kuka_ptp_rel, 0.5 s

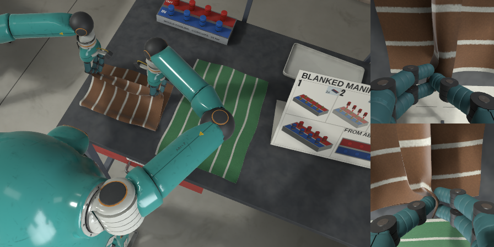R joints 84 47 -69 93 87 -89 63, 486 -123 77, -1 1 -100, 100 0 -1, 0, tips 0 -5 145, 12 10 147, -12 10 146. L joints 83 47 -68 93 -94 90 -118, 483 124 73, -2 0 -100, -100 0 2, 0, tips 0 5 145, 12 -6 147, -12 -4 144. Torso joints 479. Base. Camera -73 -405 1119, 41 12 -90, 37 -93 4

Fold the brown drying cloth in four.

R: PTP_REL {A1 -0.34, A2 -1.71, A3 -0.48, A4 -4.09, A5 -0.83, A6 0.83, A7 -2.55}
L: PTP_REL {A1 -0.23, A2 -1.56, A3 -0.54, A4 -4.05, A5 -0.73, A6 -0.85, A7 -2.61}
